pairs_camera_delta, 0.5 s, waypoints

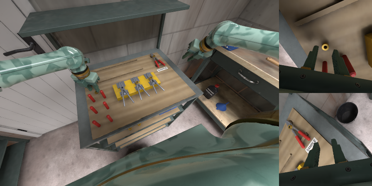R 292 -215 574, -21 10 97, 92 35 17, 29. L -261 -21 532, 0 55 83, 98 15 -10, 34. Base. Camera 482, 0 -56 -83

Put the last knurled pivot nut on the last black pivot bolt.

R: position x=+0 y=+0 z=+0 rotation rx=+0.0 ry=+0.1 rz=+0.0 | L: position x=+0 y=+13 z=+22 rotation rx=+0.0 ry=-0.1 rz=+0.7
